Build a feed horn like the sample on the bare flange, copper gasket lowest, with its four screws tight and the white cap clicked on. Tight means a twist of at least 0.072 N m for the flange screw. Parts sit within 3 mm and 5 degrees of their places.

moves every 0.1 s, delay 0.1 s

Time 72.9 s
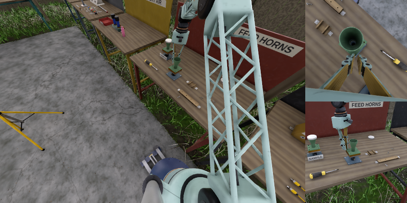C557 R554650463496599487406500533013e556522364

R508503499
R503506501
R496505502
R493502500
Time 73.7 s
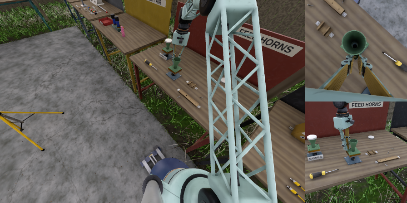C557 R555651459496599487406501533015e556519362

R512501507
R509502517
R500503517
R490503507
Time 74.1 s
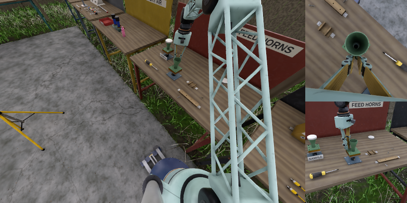C557 R558650461496599487406500533013e558520363

R487500494
R490498483
R497498483
R507498492
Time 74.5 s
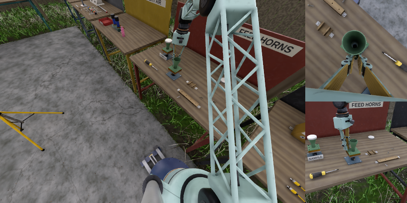C557 R555651459496599487406501533015e556519362

R512501507
R509502517
R500504518
R490503508
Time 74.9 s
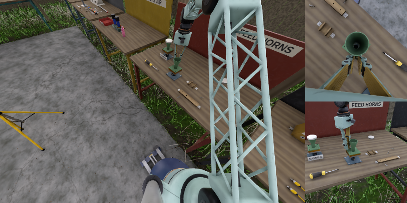C557 R558650460495599487406500533013e558520363

R487500493
R490497483
R498498484
R507499493
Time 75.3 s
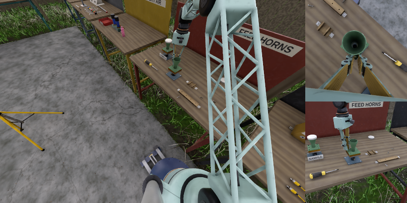C557 R555651459496599486406501533015e556519362

R511502506
R509502517
R500503517
R491502508
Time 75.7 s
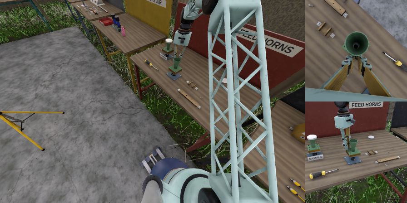C557 R558650460495599487406500533013e558520363

R487499493
R490498482
R498500482
R510502491
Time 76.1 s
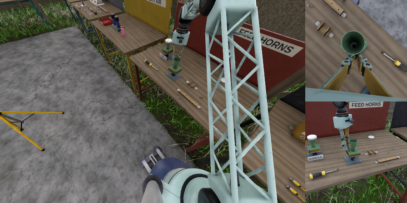C557 R554650459496599487406500533013e556519362

R513503505
R509503517
R504504516
R497503508
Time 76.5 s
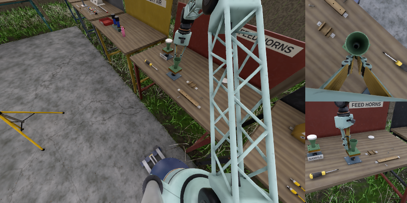C557 R558650460495599487406500533013e558520363

R496502503
hold
hold
hold
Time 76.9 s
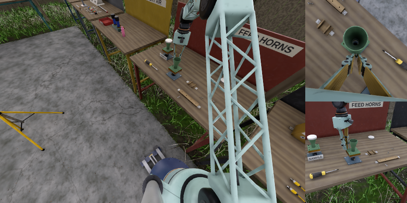C557 R557651462495599486406500533013e558523364

R501498500500501500500
R503497500500503499500
R508495497500507497500
R514493492500511495500
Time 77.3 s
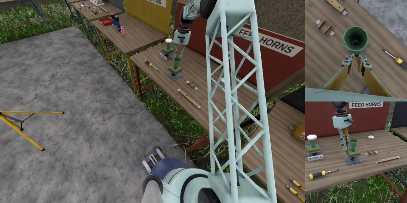C557 R558650462496599487406501535013e558522364

R521492485499517493500
R526492478497522491513
R532495469496526488500
R536497461495529486500
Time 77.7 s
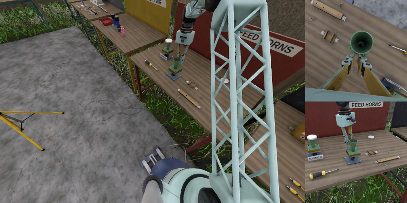C557 R566648456502599485418510557013e560516361

R538500454494532484500
R538504451494533483500
R536506449494532482500
R536507448495531480500
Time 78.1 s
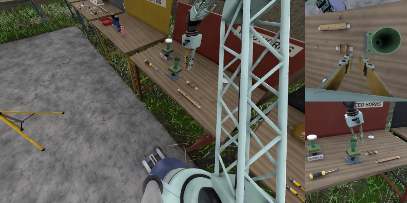C557 R582648437514596476457528586026e563508355

R536508448495530479500
R535509447496529479500
R535512448497529478500
R534512448497528476500
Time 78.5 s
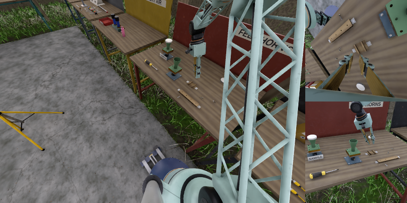C557 R598651414526589463509536593026e567504352

R533514449498526476500
R533515449499524475500
R531517452499522476500
R527518457499520478500
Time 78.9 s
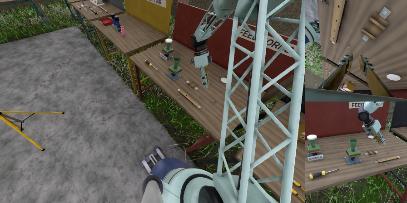C557 R612657392537578450556524579026e571506353

R522516464499516481500
R518513472500512484500
R512511481499508489500
R507508489499505493500
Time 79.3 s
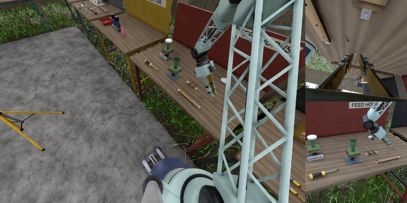C557 R622664376543568441578505562026e575512357

R503504495
hold
R500501500500500499500
hold
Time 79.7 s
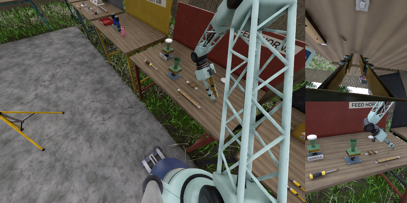C557 R624666373545564438581500559026e576515358

hold
hold
R500502499500500500492
R501504497
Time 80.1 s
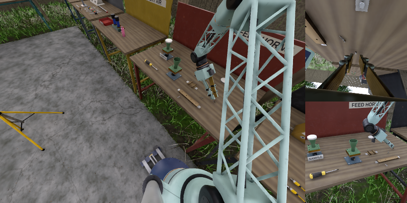C557 R624666373545564438581499559026e575515359

R503508495500499501500
R504510493
R504510493500499500500
R503508495
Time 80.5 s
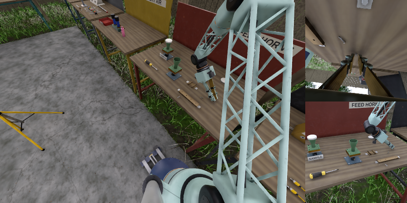C557 R626670370545564438580500559018e576516359

R502505497
hold
R501501499
R500501500500500500482
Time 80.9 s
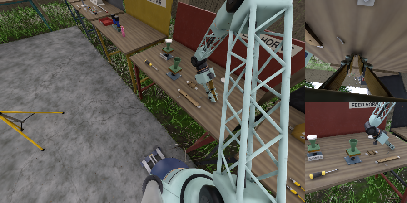C557 R627672369546564439580500560018e577517360

R500500500
hold
hold
hold
hold
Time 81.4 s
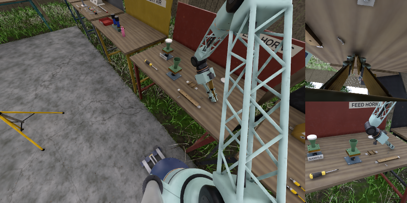C557 R626672369546564439580500560007e577518360

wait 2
R498497503501500503500
R495493508502500506500
R490488515503500510500
R485485522505500514500
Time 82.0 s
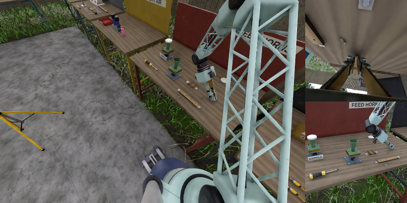C557 R625670372542568440580504560007e577515358

R480482529507499520500
R475479536509498524500
R471478543511496527500
R468478548513494529500
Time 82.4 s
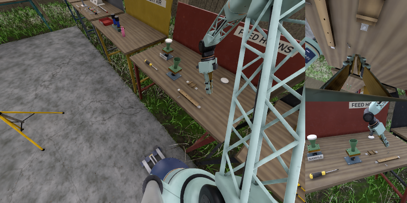C557 R615662385522583448574520564007e580506352

R467480549515493529500
R466481550517492529500
R465483551518490528500
R465483551520489527500
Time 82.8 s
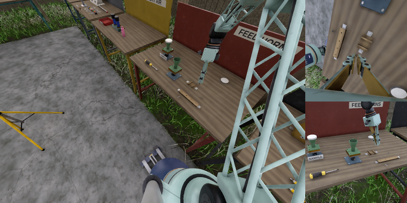C557 R600653407492594467553532578007e584499346

R464485551521489525500
R464487550522489523500
R466491548522489521500
R469493542520490519500
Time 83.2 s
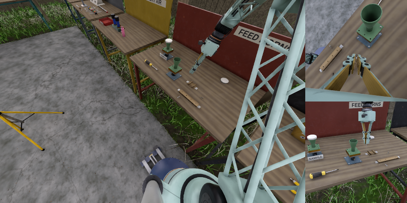C557 R585647428465593489528521594007e588499344

R473496535517493515500
R478499528514495512500
R484501519511497508500
R490501511507498506500
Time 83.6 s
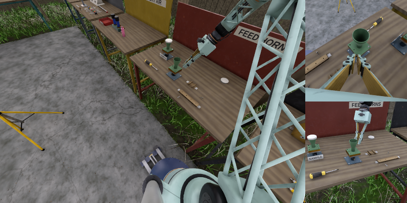C557 R574645442449586503514504599007e590503347

R495500504504499503500
hold
R500500500
hold
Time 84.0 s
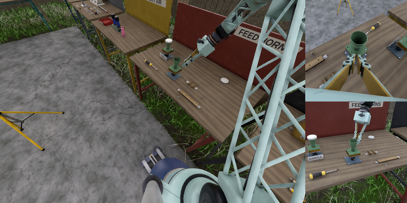C557 R572645444445583507512500599007e591504348

hold
hold
R500501500
R500503500
R500504500
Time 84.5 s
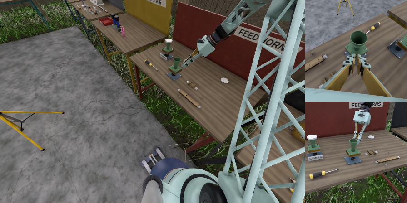C557 R572646444445584507512500599007e591504348

R500505500
R500506500
R500506500
R500506500
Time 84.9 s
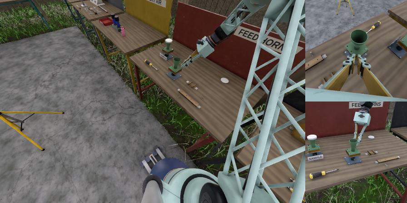C557 R572648444445584507512500599007e591505348

R500506500
R500506500
R499505500
R500504500
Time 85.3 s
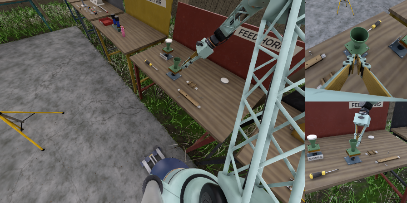C557 R572650444445583507512500599007e592507349

R500503500
hold
hold
R499499500499500494500
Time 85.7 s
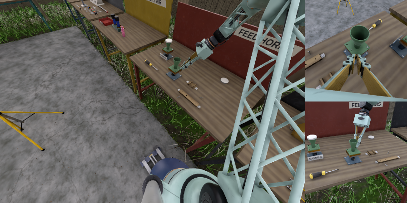C557 R572652444445583507512500599007e592507350

R498499500498500487500
R497498500497500479500
R497498500497500473500
R497496501497500474500
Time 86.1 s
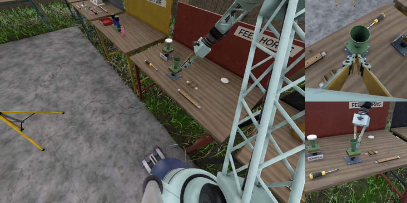C557 R571652444458591505513501599008e584503349

R497496501498500480510
R499498501499500488505
hold
hold
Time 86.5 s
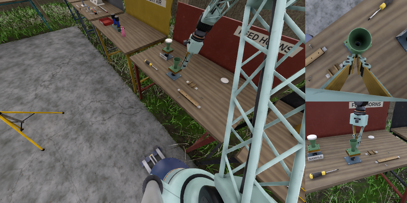C557 R570650444485599502513500599008e571498347

hold
R499502500
R500504500
R500505500
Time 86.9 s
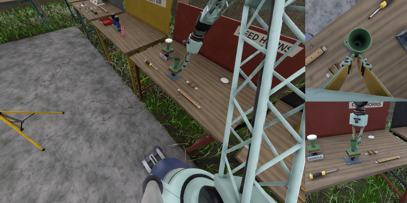C557 R570650444486599502513500599012e570498347

R500504500
hold
hold
R501501500
R501500501
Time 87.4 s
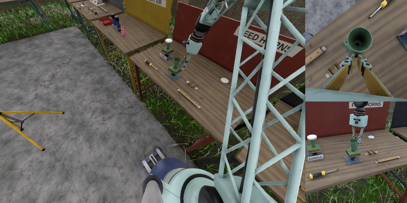C557 R570651444486599502513500599012e570498348

R502499505
R500499508
R490498509
R481497507
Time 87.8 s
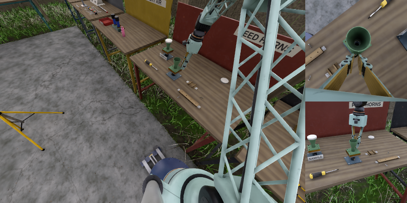C557 R570651445486599501512501599016e570500349

R483497499
R494499490
R509501488
R519502494
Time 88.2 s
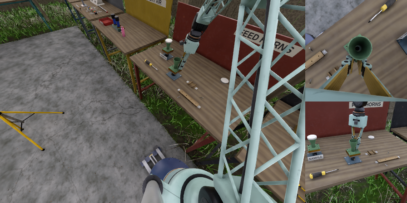C557 R566651444487599502512499599015e567497347

R517502503
R507501511
R491500513
R481498508
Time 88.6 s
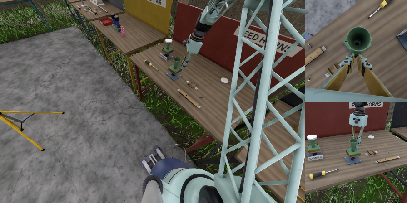C557 R570651445486599501512501599016e570499348

R483498499
R493499490
R509501489
R519502494
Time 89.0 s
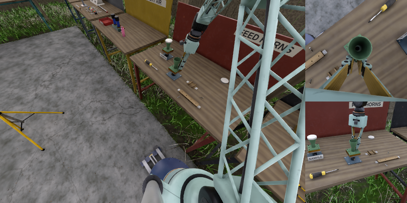C557 R566651444487599502512499599015e567497347

R517502503
R507501511
R491500513
R481498508
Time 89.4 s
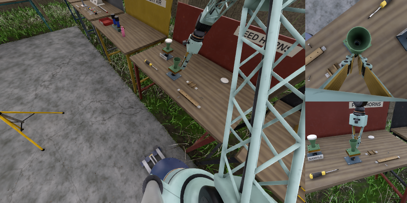C557 R570651445486599501512501599016e570499348

R483498499
R493499490
R508501489
R519502494
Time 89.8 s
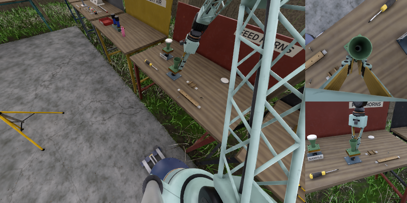C557 R566651444487599502512499599015e567497347

R517502503
R507501511
R491500513
R481498508
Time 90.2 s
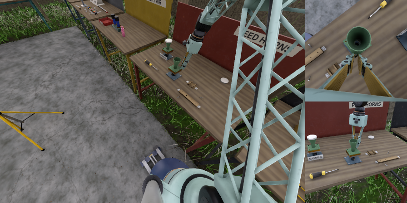C557 R570651445486599501512501599016e570499348

R483497499
R491498490
R498499490
hold
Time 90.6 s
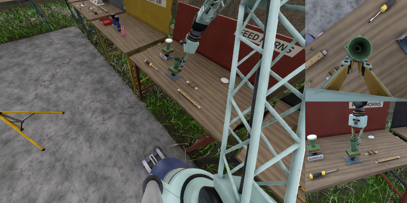C557 R565650444487599502513499599015e566497347

hold
R511502494
R520503495
R518503503498500501507
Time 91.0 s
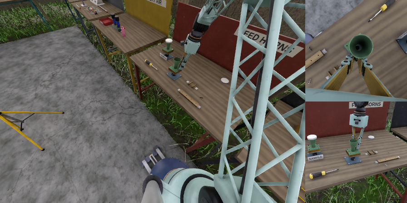C557 R568651443487599503513498599015e568496346

R507502512
R491500513
R481498508
R483497499
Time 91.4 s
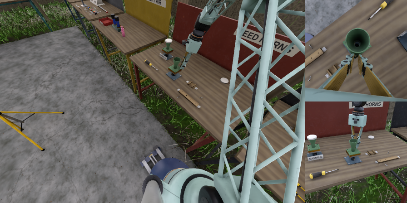C557 R568651446485599500512502599017e570500349

R493499490
R508501488
R519503493
R517503502
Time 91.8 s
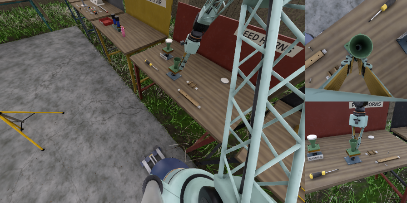C557 R568651443486599503512499599015e568497347

R507501511
R491499513
R481498508
R483497499
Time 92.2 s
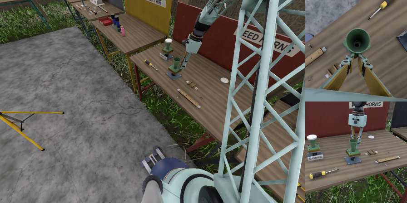C557 R568651446485599500512502599016e569500349

R493499491
R509501489
R519502494
R517503502
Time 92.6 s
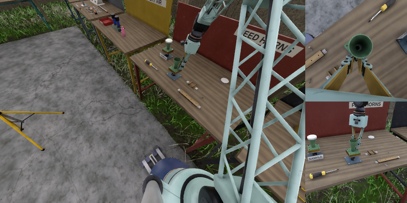C557 R568651443486599503512499599015e568497347

R506501510
R491499512
R481497508
R483497499
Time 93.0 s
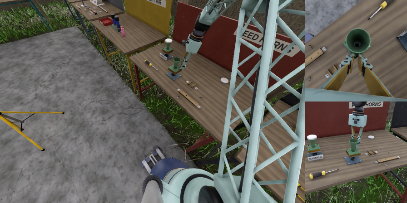C557 R568651445485599500512502599016e569500349

R494499491502501499500
R509501489
R518502494
R515499499
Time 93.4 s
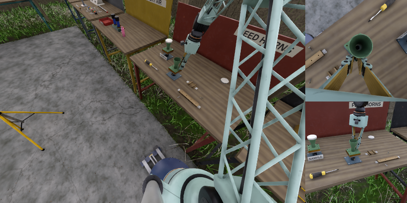C557 R568651443487599503513499599015e568497347

R506495504
R501495509
R501499511
R501504507
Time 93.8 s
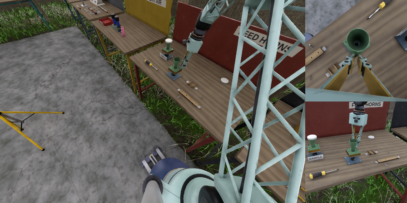C557 R571649446486599502513500599012e570498347

R500506503
R500505501
hold
hold
R500499499
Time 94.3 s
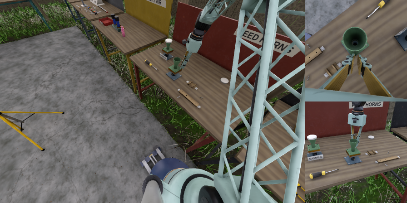C557 R571650447486599501513500599012e570500349

R500497498
R499496494
R498498491
R500503493
